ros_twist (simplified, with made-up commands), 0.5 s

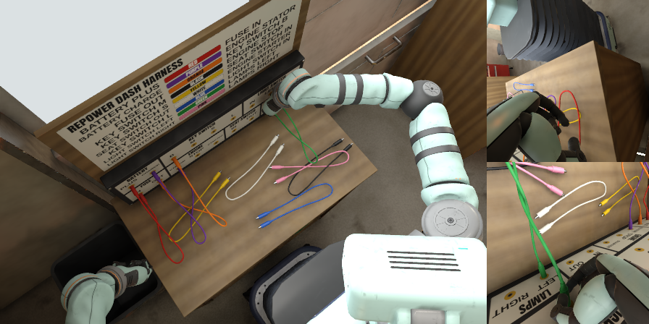R 589 -202 122, 54 -49 -69, 1 82 -58, 2, tips 17 29 90, 15 47 92, 6 38 52. L 444 344 144, 60 3 -80, 52 74 42, 10, tips 14 -23 90, 14 -56 91, 5 -36 63. Base. Camera 242 160 1075, 25 -18 -95, -60 -80 0

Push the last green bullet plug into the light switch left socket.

right_twist: {linear: {x: 0.006, y: -0.001, z: -0.002}, angular: {x: 0.00, y: 0.00, z: 0.00}}
right_gripper: {position: 0.000}
right_thumb: {thumb_x: 0.000, thumb_y: 0.000, thumb_z: 0.000}
right_index: {index_x: 0.000, index_y: 0.000, index_z: 0.000}
right_middle: {middle_x: 0.000, middle_y: 0.000, middle_z: 0.000}
left_twist: {linear: {x: 0.001, y: 0.001, z: -0.001}, angular: {x: 0.00, y: 0.00, z: 0.00}}
left_gripper: {position: 0.010}
left_thumb: {thumb_x: 0.000, thumb_y: 0.000, thumb_z: 0.000}
left_index: {index_x: 0.000, index_y: 0.000, index_z: 0.000}
left_middle: {middle_x: 0.000, middle_y: 0.000, middle_z: 0.000}
cmd_vel: {linear: {x: 0.000, y: 0.000}, angular: {z: 0.000}}
